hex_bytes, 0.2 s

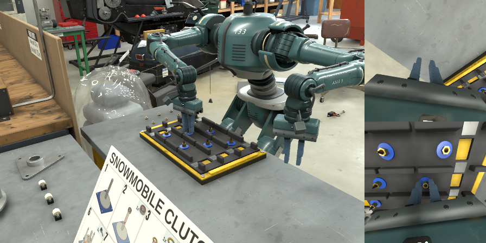R -2 534 1148, 0 100 0, -71 0 71, 19. L 283 482 810, -1 100 -1, -89 0 45, 21. Base. Camera 585, -2 40 92, 100 5 0

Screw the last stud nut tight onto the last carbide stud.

8048038018028022A1D3B800800800800800800CFC800800800
